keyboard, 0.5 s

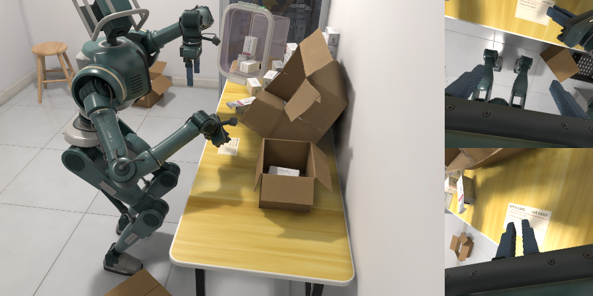R 24 801 1283, 41 67 62, 34 52 -78, 12. L -100 594 1376, 0 100 0, -14 0 -99, 110. Camera 873, 1 55 83, 100 -1 0

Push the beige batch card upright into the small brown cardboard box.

R> f2 w1 x7
